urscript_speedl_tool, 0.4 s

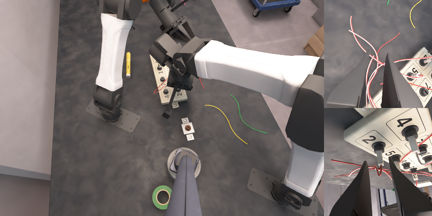R 65 540 351, 13 83 54, -97 0 22, 30. L 117 477 511, 59 59 -55, -59 -14 -79, 24. Camera 593, 0 90 44, 100 0 0

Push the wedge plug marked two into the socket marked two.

speedl(in_tool([-0.028, 0.014, -0.135, -0.04, 0.02, 0.09]), a=5) # right
rq_move(154) # right
speedl(in_tool([0.000, 0.000, 0.000, 0.00, 0.00, 0.00]), a=5) # left
rq_move(174) # left
